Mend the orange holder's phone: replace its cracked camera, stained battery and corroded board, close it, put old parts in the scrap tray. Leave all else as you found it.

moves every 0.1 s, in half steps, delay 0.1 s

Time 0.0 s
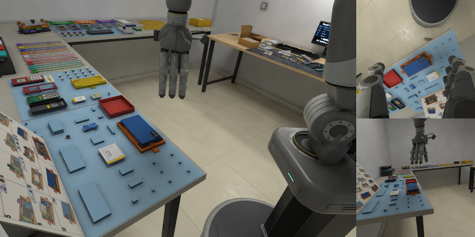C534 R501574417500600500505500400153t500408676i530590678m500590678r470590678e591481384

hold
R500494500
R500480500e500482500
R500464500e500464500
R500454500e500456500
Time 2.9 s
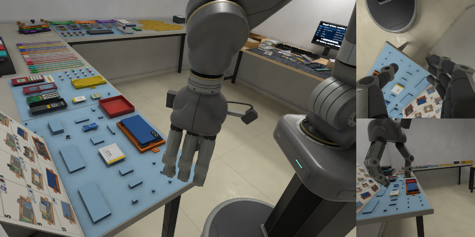C534 R518586329499600499469499405073t500446676i530543678m500543678r470543678e594467369

R573534401498514500500t500501500i500499500m500499500r500499500
R576534408498514500500t500508499i500494499m500494499r500494499
R572532419498514500500t500503500i500499500m500499500r500499500
R566528433498512500500t500505500
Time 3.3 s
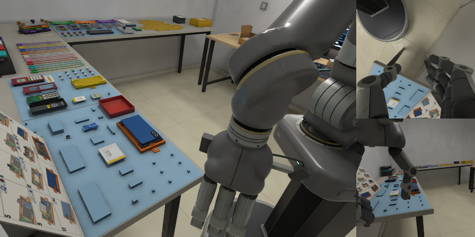C534 R534593308499600499459499409062t500453676i530539678m500539678r470539678e594468363

R547520452498508500500t500506499i500499500m500499500r500499500
R528510472498504500500t500503500i500501500m500501500r500501500
R512504488498502500500
hold
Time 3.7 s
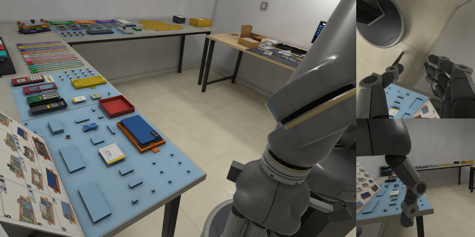C534 R541596301499600499455498411060t500457675i530540678m500540678r470540678e594468361

hold
hold
hold
hold
B500500497
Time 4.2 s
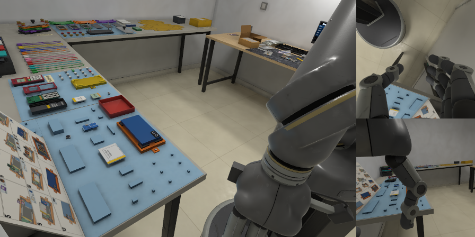C534 R541596301499600498455498411060t500457676i530540678m500540678r470540678e594468361

B501500492
B501500485
B501500478
R500500502 B501500472
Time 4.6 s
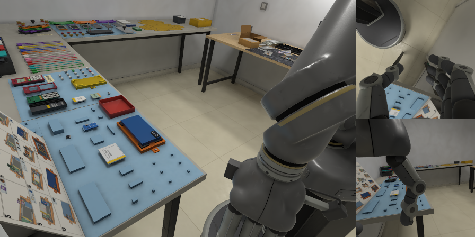C534 R538596303499600498452498412060t500457676i530540678m500540678r470540678e593468363

B502500468
B503500462
B503500456
B503500451
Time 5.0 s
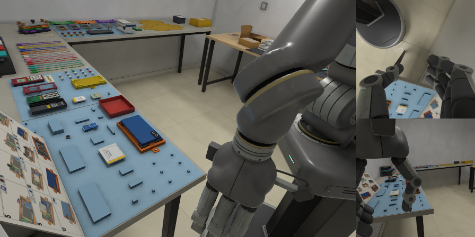C534 R530596314499600498443498418060t500457676i530540678m500540678r470540678e591468367

R500500502500502500500 B503500447
B504500442
B504500437
B504500434
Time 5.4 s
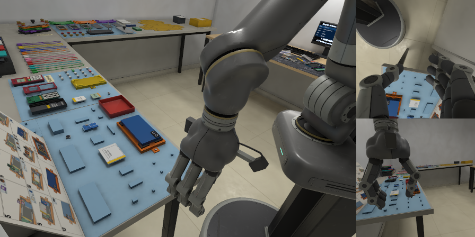C534 R519597332498600499429498429060t500457676i530540678m500540678r470540678e588468375

B504500430
R500498500 B505500427
B505500424
B505500422
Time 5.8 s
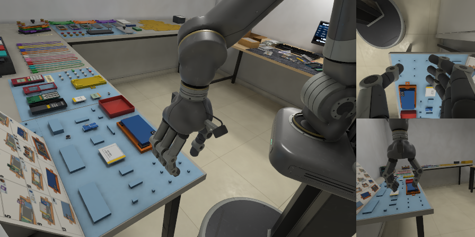C534 R510596358498600499416498446060t500457676i530540678m500540678r470540678e586468384

B505500419
B505500417
R500500502 B505499416
B505499415
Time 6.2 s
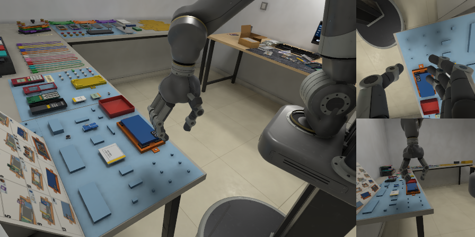C534 R507596389498600499405498469060t500457676i530540678m500540678r470540678e587468396

B505499416
B506499416
B506499416
B505499417
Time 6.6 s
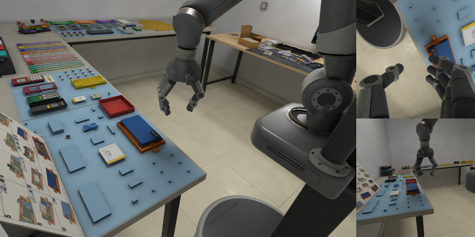C534 R511596421498600500400498494060t500457676i530540678m500540678r470540678e591468407

B505499419
B505499421
R500500500 B505499424
B504499426
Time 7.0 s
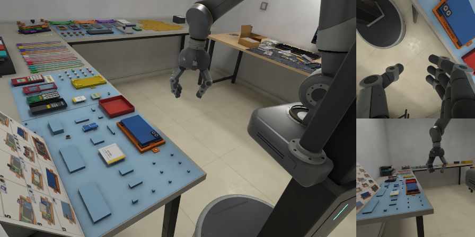C534 R523596449498600500402498519060t500457676i530540678m500540678r470540678e597468416

B504499429
B504499432
B504499436
B504499441
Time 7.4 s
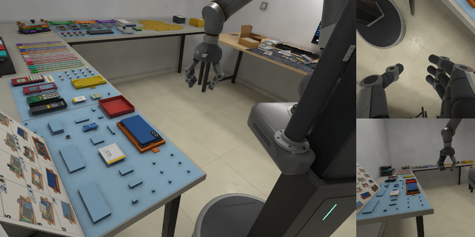C534 R539596471498600501408498539060t500457676i530540678m500540678r470540678e604468422

B503500445
B503500450
R498500498 B503500454
B502500460
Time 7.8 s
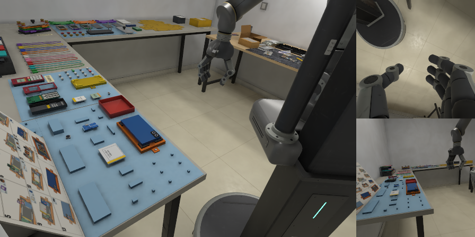C534 R554596484498600501416498554060t500457676i530540678m500540678r470540678e610468426

B502500466
B501500471
B501500477
B501500483
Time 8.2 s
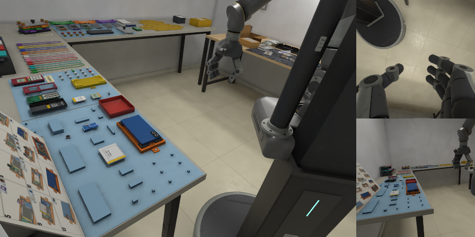C534 R564597491498600501422498562060t500457676i530540678m500540678r470540678e614468428

R498500498500498500500 B501500489
hold
B501500502
B503500509
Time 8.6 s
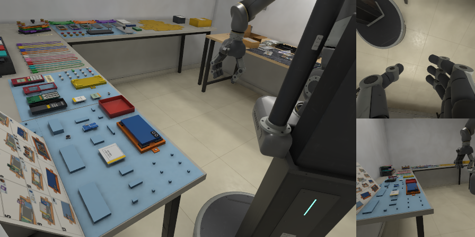C534 R567597493498600501423498563060t500457676i530540678m500540678r470540678e614468428

B506500517
B509500525
B512500533
B514500541
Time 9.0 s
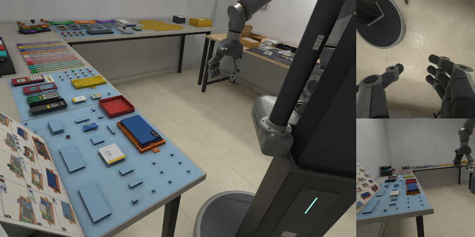C534 R562596493498600501419498559060t500457676i530540678m500540678r470540678e612468431

R498500500 B517500547
B519501553
B521501559
B523501564
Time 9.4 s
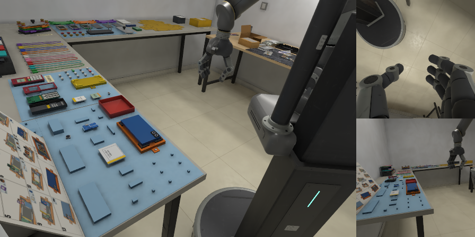C534 R547597490498600501412498547060t500457676i530540678m500540678r470540678e606468437

B525501569
B526502574
B527502578
B529502580
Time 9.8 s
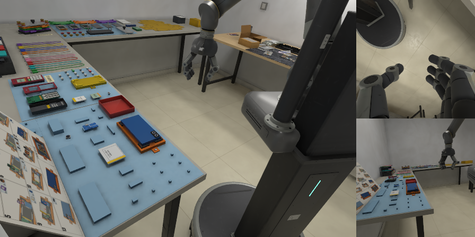C534 R529597484498600500404498527060t500457676i530540678m500540678r470540678e597468444

B530502582
R500500500 B530503585
B530503585
B531503583
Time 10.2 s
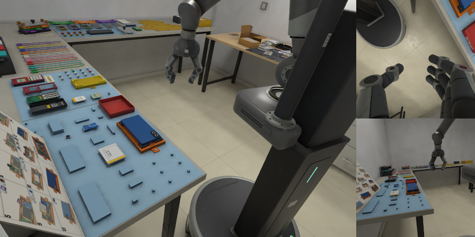C534 R508597470498600500400498502060t500457676i530540678m500540678r470540678e584468449

B531503582
B530503581
B528503578
B527503574
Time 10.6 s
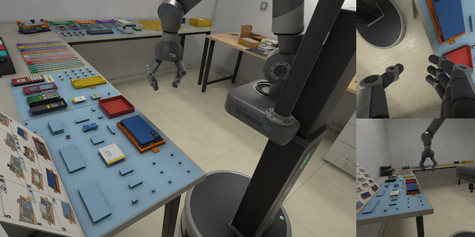C534 R492597452498600499403498477060t500457676i530540678m500540678r470540678e571468451

B526502570
B525502566
B524502562
B522502557
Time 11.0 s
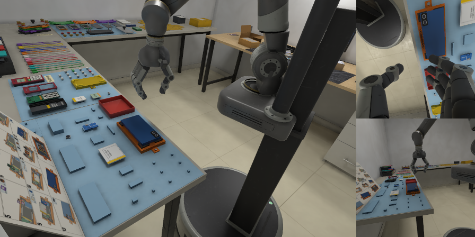C534 R482597434498600499410498457060t500457676i530540678m500540678r470540678e559468450

B519502551
B516502546
B514501539
R500500502 B512501532
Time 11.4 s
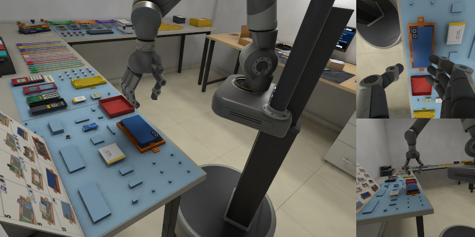C534 R477596420498600499418498443060t500457676i530540678m500540678r470540678e552468447

B510501526
B507501519
B504501511
R500498502
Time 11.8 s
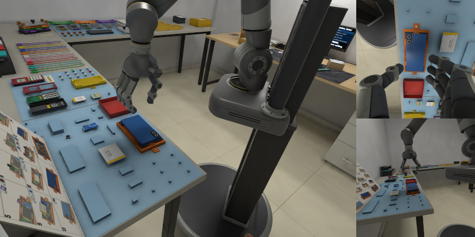C534 R475597414498600499422498438060t500457676i530540678m500540678r470540678e549468446

hold
hold
hold
R500520500 B500500500
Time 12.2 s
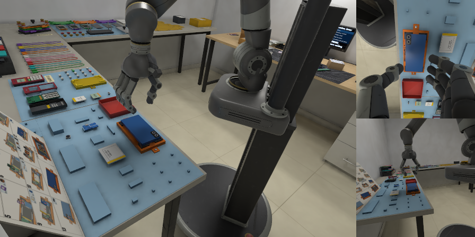C534 R475596414498600499422498438060t500457676i530540678m500540678r470540678e549468446

R502544500
R502568498
R500580498
R500570498
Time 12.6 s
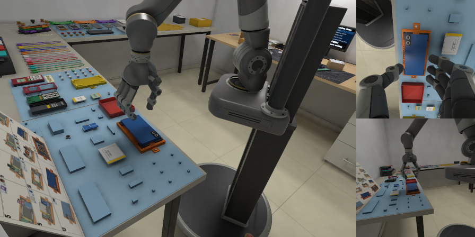C534 R475607414499600499422498438060t500457676i530540678m500540678r470540678e539471445

R502548498
R502524500
R502510500
R500504500
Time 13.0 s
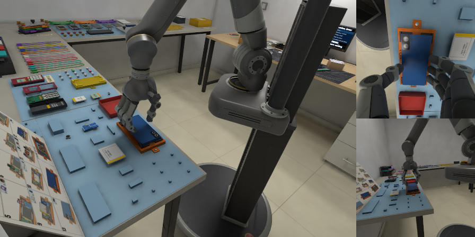C534 R475617413499600499422498438060t500457676i530540678m500540678r470540678e534474444

R500502500500502500500
hold
hold
R500508500
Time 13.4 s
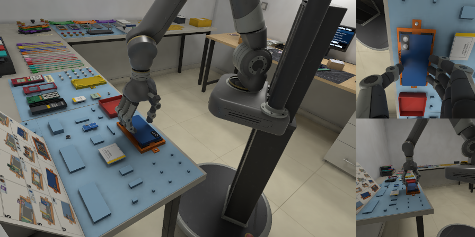C534 R476617413499600499421498438060t500457676i530540678m500540678r470540678e534474444

R500516498
R500516500
R500512500
R500508500
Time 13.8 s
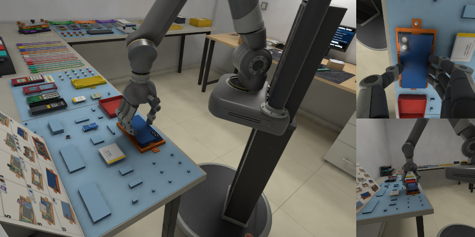C534 R475620413499600499421498438060t500457676i530540678m500540678r470540678e532475444

R500508500
Rm500501500r500501500
Ri500501500
hold
Rt500499501
Rt500504501i500496501m500497501r500497501
Rm500496500r500496500
Rt500505500i500495500m500495500r500495500
R502506500i500494500m500495500r500495500
R502504500t500506500m500495500r500495500
R502502500i500494500m500499500r500499500
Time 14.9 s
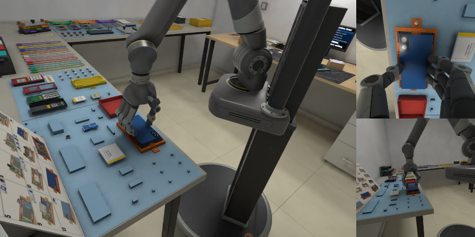C534 R475620413499600499421498438056t500458676i530537679m500538678r470538678e532475444

R502500500i500499500
R502498500t500506499i500499499m500500499r500500499
R500496500t500506499
R500494500t500506500
R500492500t500506499i500496499m500497500r500497500
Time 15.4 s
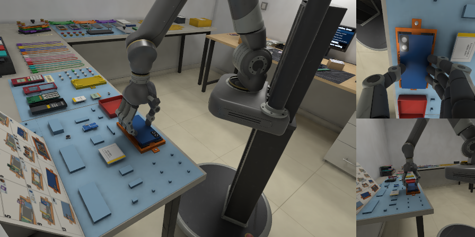C534 R476620413499600499421498438052t500463676i530538678m500538678r470538678e532475444

R500492500t500516495i500490498m500492499r500492499
R500494500t500518494i500489498m500489498r500489498
R500494502t500516495i500490498m500490498r500490498
R500494502t500499503i500498501m500497501r500498501
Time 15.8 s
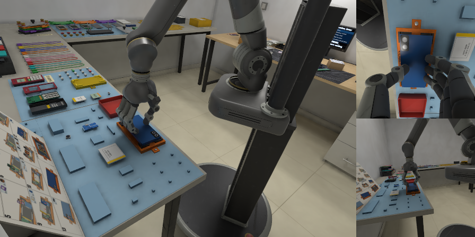C534 R476618413499600499421498438028t500478672i530528676m500529676r470530676e534474444

R500492500t500496505i500499502m500499502r500499502
R500486500t500496504i500499502m500499502r500499502
R500480500t500501502i500497501m500496501r500497501
R500478500t500504500i500495500m500495500r500495500
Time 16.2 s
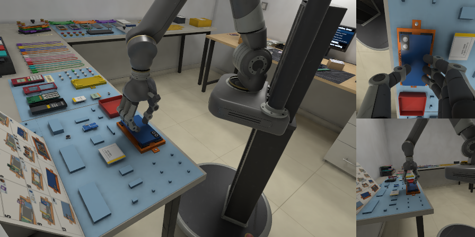C534 R475616413499600499421498438027t500476676i530526678m500527678r470527678e536473445

R500486500t500505500i500495500m500495500r500495500
Rt500505500i500495500m500495500r500495500
Rt500504500i500495500m500495500r500495500
Rt500504500i500495500m500495500r500495500
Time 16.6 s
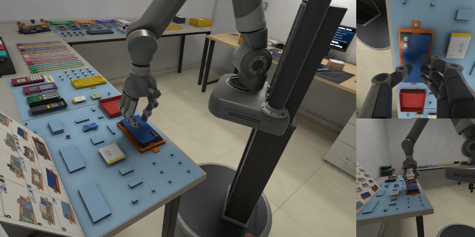C534 R475613413499600499421498438016t500481676i530520678m500521678r470522678e537472445

Rt500505500i500495500m500495500r500495500
Ri500495500m500495500r500495500
Rt500505500i500495500m500495500r500495500
Rt500505500i500495500m500495500r500495500
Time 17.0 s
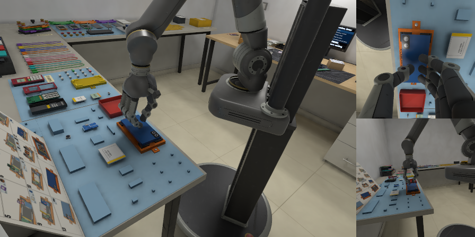C534 R475613413499600499421498438006t500486676i530514678m500515678r470516678e537472445

Rt500496500i500502500m500501500r500501500
R500502500t500486500i500512500m500511500r500510500
R500504500t500477500i500520500m500520500r500519500
R500510500t500473500i500525500m500522500r500525500
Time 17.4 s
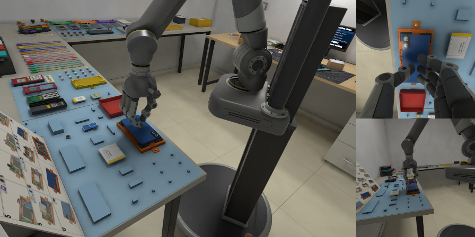C534 R475614413499600499421498438014t500481676i530518678m500519678r470519678e537473445

R502514500t500479500i500519500m500519500
R502516500
R500516500
R500514500
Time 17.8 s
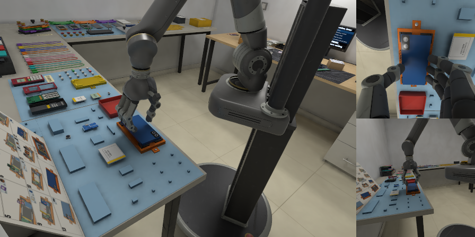C534 R476617413499600499421498438059t500458676i530540678m500540678r470540678e534474444

R500512500
R500512500
R500514502
R500514502
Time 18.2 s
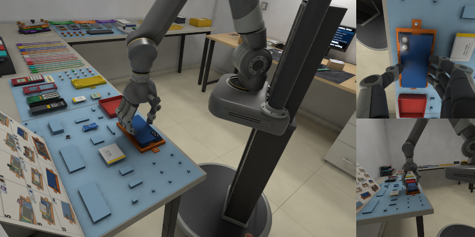C534 R476620413499600499421498438061t500457676i530541678m500541678r470541678e532475444

R500510500
hold
R500508500
hold
hold
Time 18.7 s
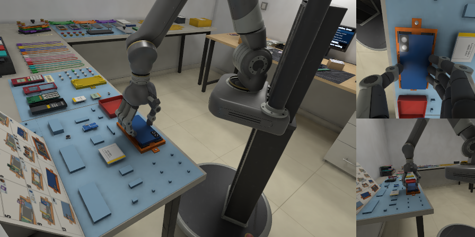C534 R475621413499600499421498438060t500457676i530540678m500540678r470540678e532475444

Rt500505500i500495500m500495500r500495500
hold
Rm500495500
Ri500495500m500495500r500495500
Ri500495500m500495500r500495500
Ri500495500m500494500r500495500
Rt500501500i500494500r500494500
Rm500494500
Ri500499500m500494500r500499500
Rt500501500m500494500
Rt500503499i500498499m500497499r500497499
Rt500515497i500492498m500491498r500491498
Rt500525494i500486497m500486497r500486497
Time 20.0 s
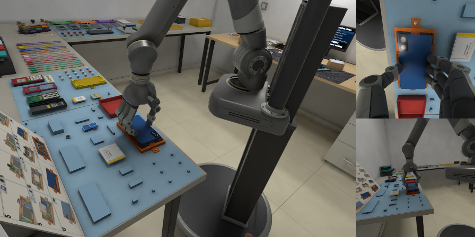C534 R475620413498600498421497438057t500456676i530536678m500536678r470536678e532475444

Rt500529492i500483496m500483496r500483496
R506508503
R506506503
R506504503
R506502503
R506498503
R506496503
R504494503
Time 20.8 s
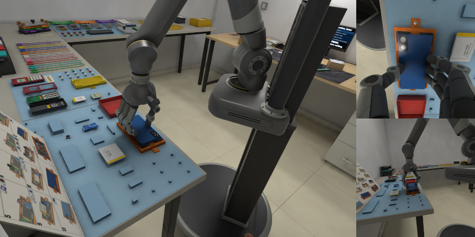C534 R475620413498600498421497438052t500460675i530536678m500536678r470536678e532475444

R504492503
R504492503
R502494502
R502494502500500500500
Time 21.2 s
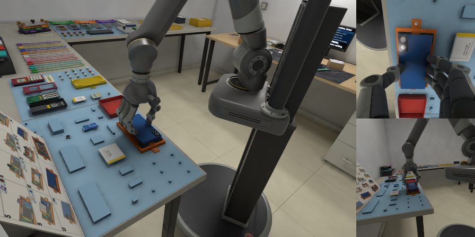C534 R475619413499600499421498438052t500460675i530535678m500535678r470535678e533474444

R500492500
R500492500
R500490500
R500486500
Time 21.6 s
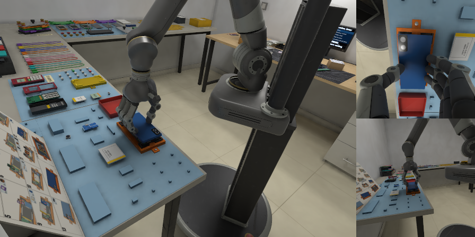C534 R476617413498600499421498438052t500460675i530535678m500535678r470535678e535474444

R500480500
R500480500
R500488500
hold
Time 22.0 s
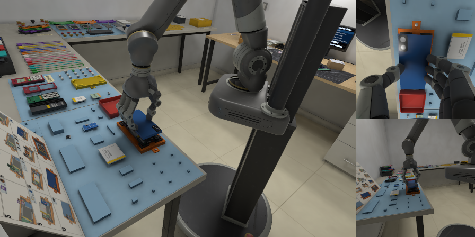C534 R476613413498600499421498438052t500460675i530535678m500535678r470535678e537472445

hold
hold
R507488491
R515480480500494500500
R525482469500466500500
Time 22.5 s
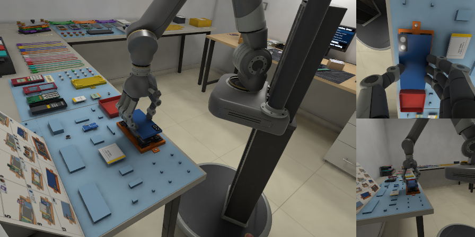C534 R476612412498600498422498438052t500460675i530535678m500535678r470535678e539472445

R532492462500440500500
R537496453500428500500
R544498446500424500500
R549500442500426500500
